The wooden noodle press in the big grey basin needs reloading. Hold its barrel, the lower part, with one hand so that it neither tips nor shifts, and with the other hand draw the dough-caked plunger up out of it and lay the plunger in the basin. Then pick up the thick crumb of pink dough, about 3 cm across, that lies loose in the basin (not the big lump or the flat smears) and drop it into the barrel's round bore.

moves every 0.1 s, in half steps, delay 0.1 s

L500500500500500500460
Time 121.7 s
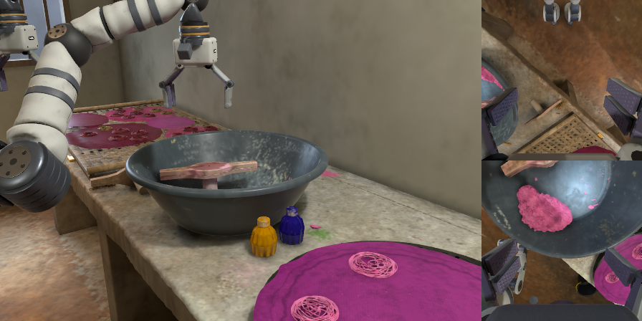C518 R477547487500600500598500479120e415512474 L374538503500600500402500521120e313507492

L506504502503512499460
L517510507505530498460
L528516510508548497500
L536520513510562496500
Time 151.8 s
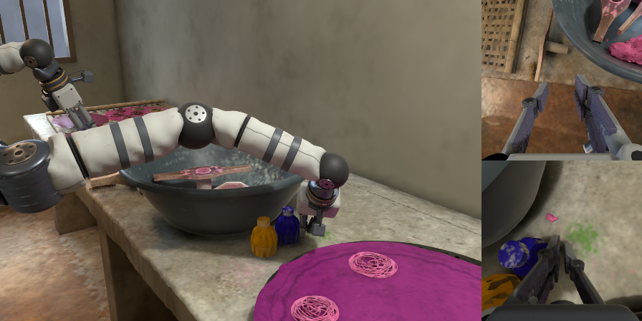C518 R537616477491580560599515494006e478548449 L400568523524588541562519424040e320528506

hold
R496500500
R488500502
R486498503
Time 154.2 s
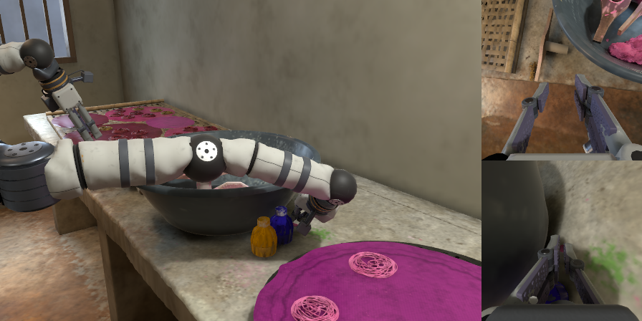C518 R534615490477561576581555480006e482562441 L400568523524588541562519424040e320528506

R493506517504500500500
R492508525504500500500
R492508525504498502500
R492510520
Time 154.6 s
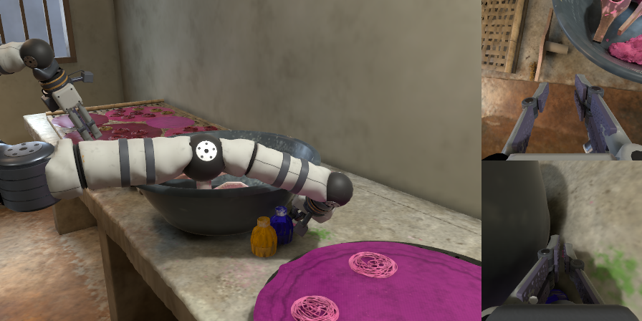C518 R533617494477559577581556482006e482562442 L400568523524588541562519424040e320528506

R494512515496500498500
R495510513494498498500
R497508507495496496500
R499506502497498497500 L500500500
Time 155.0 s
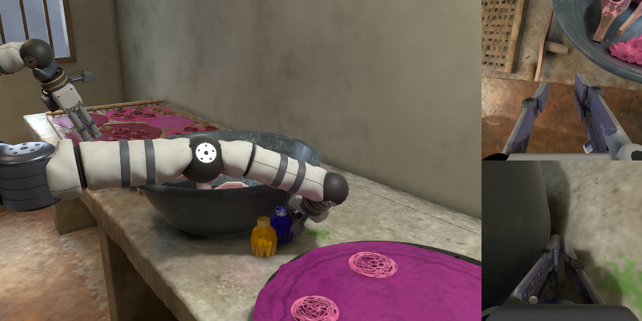C518 R531619497476561576582555482006e481563444 L400568523524588541562519424040e320528506

hold
R500500500
hold
hold
R503500493498500499500
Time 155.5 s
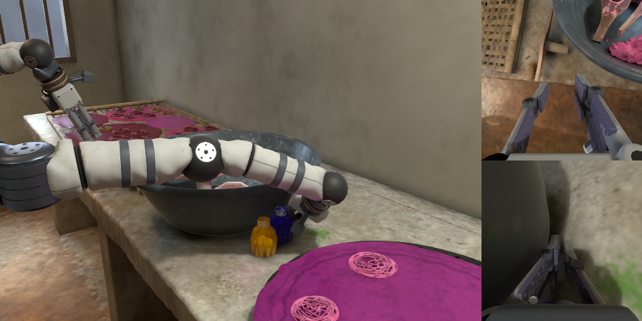C518 R531619498477562575583553482006e481563445 L400568523524588541562519424040e320528506

R506500485496500498500
R508500480495502496500
R511500479493502495500
R514498478490502494500
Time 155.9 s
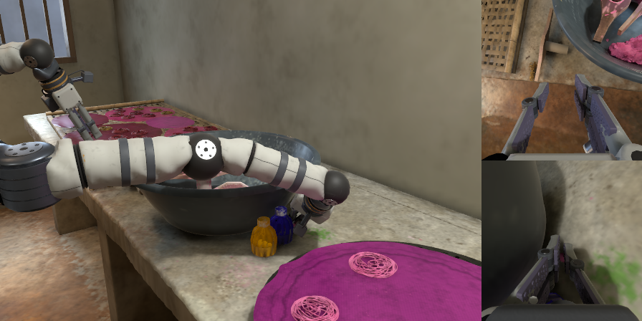C518 R533619494478564574583551480006e481562444 L400568523524588541562519424040e320528506

R518500473483504493500
R521502470477506493500
R522504468473506493500
R521502470473506493500
